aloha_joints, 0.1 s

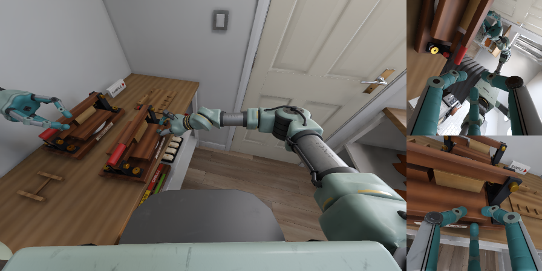R joints 76 14 -97 90 -126 22 -65, 541 187 84, 26 83 -48, 90 -40 -20, 32, tips 0 -24 147, 21 12 147, -21 12 147. L joints 86 72 -79 59 -92 147 -96, 417 444 253, -14 -87 -47, 82 -37 44, 32, tips 0 24 146, 21 -12 146, -21 -12 147. Torso joints 385. Base. Camera 103 2 555, 64 -1 -77, -1 -100 0
[1.500, 1.251, -1.383, 1.026, -1.613, 2.565, -1.669, 0.22, 0.000, 0.024, 0.146, 0.021, -0.012, 0.146, -0.021, -0.012, 0.147, 1.325, 0.236, -1.695, 1.566, -2.191, 0.391, -1.131, 0.23, 0.000, -0.024, 0.147, 0.021, 0.012, 0.147, -0.021, 0.012, 0.147, 0.385, 0.000, 0.000, 0.000]

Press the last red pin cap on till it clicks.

[1.500, 1.251, -1.382, 1.026, -1.612, 2.565, -1.668, 0.22, 0.000, 0.024, 0.146, 0.021, -0.012, 0.146, -0.021, -0.012, 0.147, 1.325, 0.220, -1.693, 1.551, -2.191, 0.393, -1.130, 0.22, 0.000, -0.024, 0.147, 0.021, 0.012, 0.147, -0.021, 0.013, 0.147, 0.385, 0.000, 0.000, 0.000]
